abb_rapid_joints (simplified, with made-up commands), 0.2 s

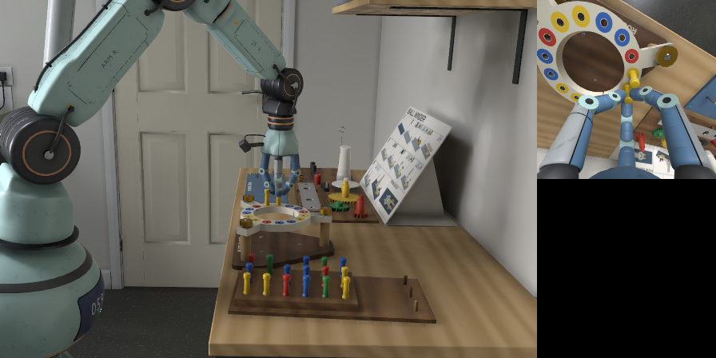R joints -34 26 97 -5 48 -46, 409 293 126, 0 3 -100, 12 99 3, 7, tips 0 -9 146, 12 7 145, -9 6 146. Torso joints 244. Base. Camera 350 -990 485, 2 97 -25, 100 -2 2
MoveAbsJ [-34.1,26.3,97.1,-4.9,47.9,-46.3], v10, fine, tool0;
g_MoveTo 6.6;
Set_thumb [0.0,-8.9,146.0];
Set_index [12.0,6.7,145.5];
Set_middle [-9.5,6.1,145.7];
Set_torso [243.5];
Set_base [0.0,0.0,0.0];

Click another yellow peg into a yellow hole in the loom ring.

MoveAbsJ [-34.1,26.1,97.0,-4.9,48.4,-46.3], v10, fine, tool0;
g_MoveTo 0.0;
Set_thumb [0.0,3.0,138.9];
Set_index [-4.2,-2.9,136.9];
Set_middle [6.6,-3.9,135.6];
Set_base [0.1,0.0,0.0];
